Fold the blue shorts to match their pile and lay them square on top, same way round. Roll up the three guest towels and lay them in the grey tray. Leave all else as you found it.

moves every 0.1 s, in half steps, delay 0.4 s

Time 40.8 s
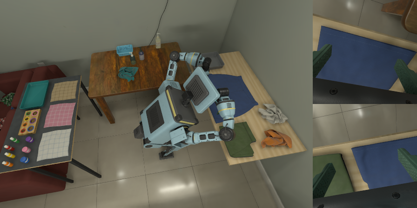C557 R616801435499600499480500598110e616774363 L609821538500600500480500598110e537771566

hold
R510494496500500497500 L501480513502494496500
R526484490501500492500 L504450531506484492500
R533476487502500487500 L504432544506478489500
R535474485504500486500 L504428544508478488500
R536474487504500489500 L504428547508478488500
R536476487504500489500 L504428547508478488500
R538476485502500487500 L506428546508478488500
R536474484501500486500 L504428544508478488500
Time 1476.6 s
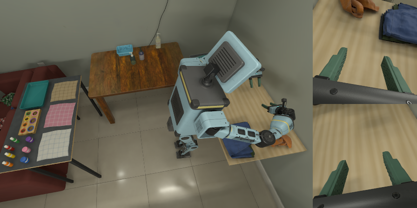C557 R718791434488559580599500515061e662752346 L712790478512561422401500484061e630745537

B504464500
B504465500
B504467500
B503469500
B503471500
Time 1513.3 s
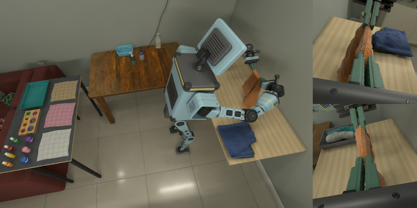C557 R709767491487537592599500514004e653760397 L706767511514538408401500485005e623760568

B495525500
B496520500
B497516500
B498511500
B499506499
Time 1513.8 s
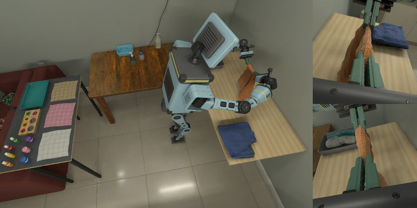C557 R704767506487537592599500514004e649760411 L701767526514538408401500485005e619760582

hold
hold
hold
hold
hold
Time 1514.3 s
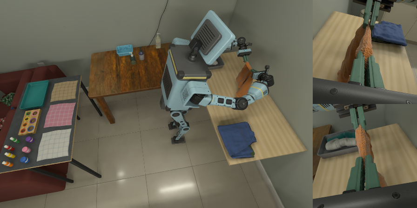C557 R702767512487537592599500514004e646760418 L699767532514538408401500485005e616760589

R500500500500500500500 L500500500
hold
hold
hold
hold
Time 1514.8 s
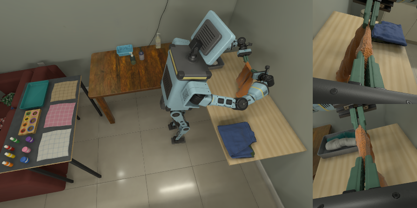C557 R702767512487537592599500514004e646760418 L699767532514538408401500485005e616760589

hold
hold
hold
hold
hold
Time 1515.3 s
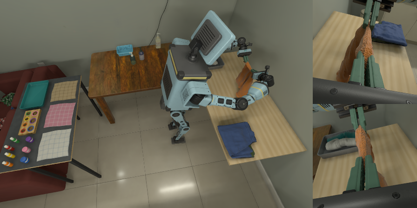C557 R702767512487537592599500514004e646760418 L699767531514538408401500485005e616760589

hold
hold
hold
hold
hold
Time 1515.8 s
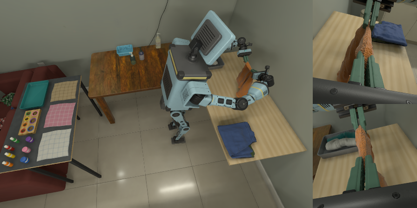C557 R702767512487537592599500514004e646760418 L699767531514538408401500485005e616760589

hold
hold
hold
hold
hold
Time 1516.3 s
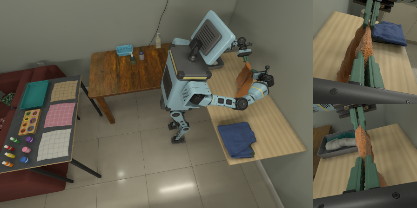C557 R702767512487537592599500514004e646760418 L699767531514538408401500485005e616760589

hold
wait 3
R496488498503500500500 L496488501497500500500
R490478498 L489478499
R486472499506500500500 L487472498494500500500
R486468499506500500500 L486470496493502498500
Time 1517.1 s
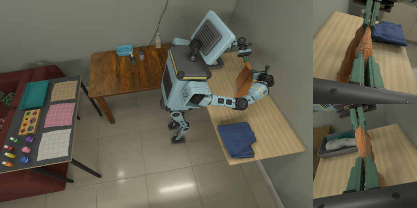C557 R702767512487537592599500514004e646760418 L699767531514538408401500485005e616760589

R485468498507500502500 L483468496493502498500
R482464497507500502500 L480464496492500499500
R477464499508498501500 L480464496492500499500
R476462500508498501500 L478462496492502499500
R476462497508500501500 L475462496492502499500
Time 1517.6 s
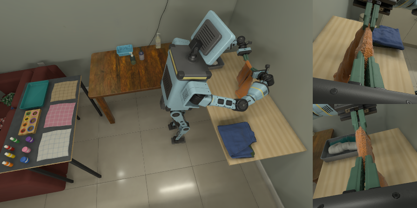C557 R699762512487534593599500514004e646760415 L697762531514534407401500485005e615761591

R473462497510500502500 L475462496490500498500
R472462498510500502500 L473464494492500499500
R473464497507500502500 L472464495492500499500
R470466497506500500500 L471464494493500498500
R468466497506498500500 L470466497494500500500
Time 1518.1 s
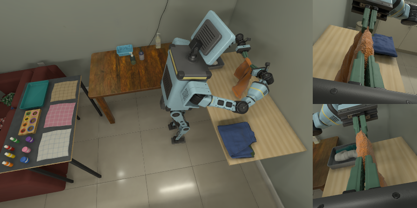C557 R694751511487527595599500514004e645761411 L691751530514527405401500486005e612761595

R469468495506498500500 L469468495494502500500
R469470495506500500500 L469470495493502498500
R469472495507500502500 L469474495493500498500
R470474497507500502500 L470474497494500500500
R472478498506500500500 L470476497494500500500
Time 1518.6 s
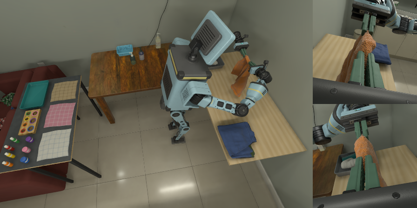C557 R686742510486520597599500514004e644761406 L683742528514520403401500485005e607762600

R473478497504500499500 L473478497494500500500
R475482496503500500500 L475482496
R479484497504500502500 L478484496497502500500
R487490498 L487492498
hold
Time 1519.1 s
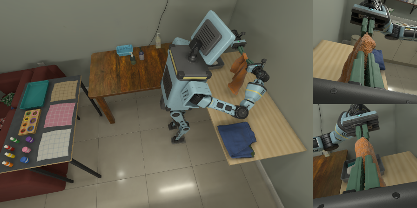C557 R677734509486515598599500514004e643762401 L675734527514515402401500485005e603763604

R500500500
hold
hold
hold
hold
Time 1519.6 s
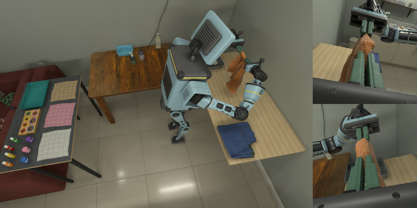C557 R673731508486512598599501514004e642762399 L670731526514512402401500486005e601763606

hold
hold
hold
hold
hold
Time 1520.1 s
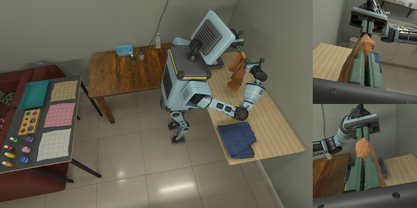C557 R673731508486512598599500514004e642762399 L670731527514513402401500486005e601763606

hold
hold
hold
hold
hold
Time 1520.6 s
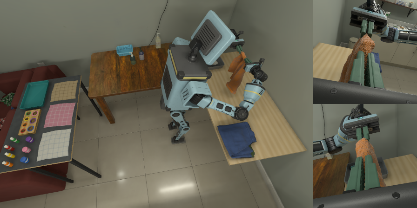C557 R673731508486512598599500514004e642762399 L670731527514513402401500486005e601763606

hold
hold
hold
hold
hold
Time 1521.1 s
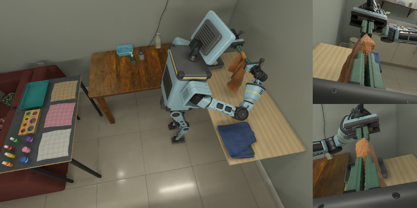C557 R673731508486512598599500514004e642762399 L670731527514513402401500486005e601763606

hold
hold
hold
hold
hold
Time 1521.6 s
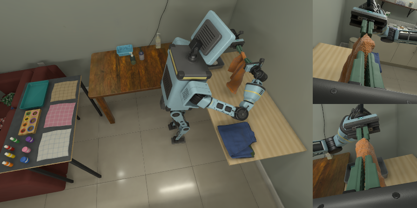C557 R673731508486512598599500514004e642762399 L670731527514513402401500486005e601763606

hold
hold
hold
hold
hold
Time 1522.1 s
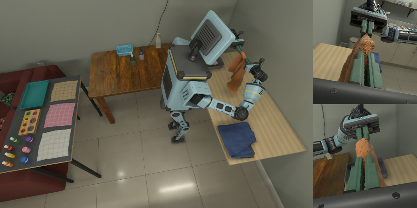C557 R673731508486512598599500514004e642762399 L670731527514513402401500486005e601763606

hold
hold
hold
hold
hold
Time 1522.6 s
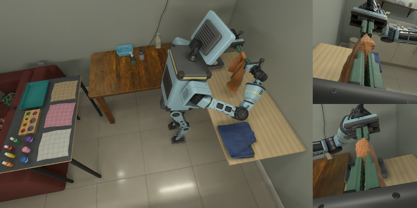C557 R673731508486512598599500514004e642762399 L670731527514513402401500486005e601763606

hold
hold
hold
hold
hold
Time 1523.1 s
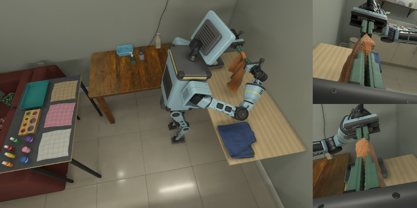C557 R673731508486512598599500514004e642762399 L670731527514513402401500486005e601763606

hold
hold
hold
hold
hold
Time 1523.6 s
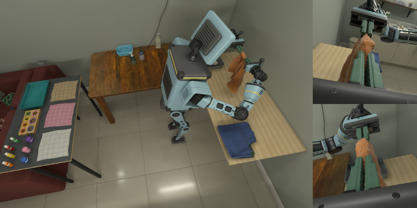C557 R673731508486512598599500514004e642762399 L670731527514513402401500486005e601763606

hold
R507500502499498499500 L504500499501496501500
R513500502 L507500499504492502500
R517500501499498499500 L509500498506490500500
R518500503497498500500 L509502498506488500500
R518500503497496500500 L510502499507488502500
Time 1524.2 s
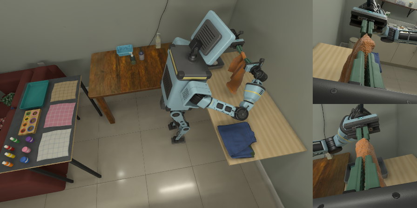C557 R673731508486512598599500514004e642762399 L670731527514513402401500486005e601763606

R518502503497496500500 L510502499508488503500
R521502503496496498500 L510502496508486503500
R520502504496496498500 L511502498508486503500
R520502504497496500500 L510502499508484503500
R521502503497496500500 L510502499510484502500
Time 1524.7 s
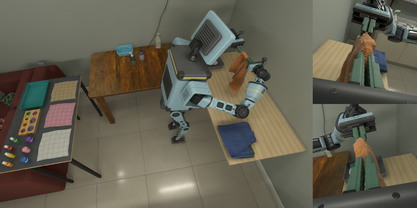C557 R678731509483515597598500517004e644760403 L673731526524519405403499476005e600760608

R521502503496496498500 L510502499510484502500
R521504503496496498500 L510502499508484503500
R520504504496496498500 L510502499508484503500
R520504504496494498500 L510502499510484502500
R518508505493494498500 L508506501510482505500
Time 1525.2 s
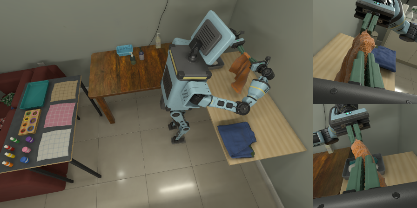C557 R683732510479518596598500521004e646757408 L675732525535527410407499464005e600756610

R519512507492494497500 L508510501509482508500
R519516510492492497500 L508514501511484509500
R519520510490492498500 L508522501511484509500
R518524511490492498500 L508526501511482506500
R516526512492492497500 L507528502511482506500
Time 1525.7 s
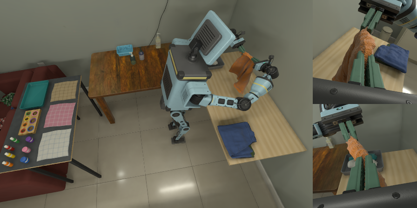C557 R689733511475523594597499526004e647752414 L678733525547536419413500450005e599750611

R515530514492494497500 L504528502509484508500
R512530513489494496500 L504530502511484509500e503486500
R508532512489494496500 L504532502511484509500
R502530511492494497500 L503530503509484508500
R498532510492494497500 L500532503508488506500
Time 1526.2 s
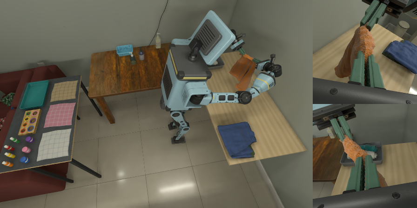C557 R694739514469531590594499533004e649746425 L680739525556547431423499437005e600747612

R498532510492496497500 L498532504507492507500
R496534511492496497500 L495534507507492507500
R496536511492496497500 L494536505505492506500
R496536511493498498500 L493536507505494506500
R496538511493498498500 L491536508505494506500
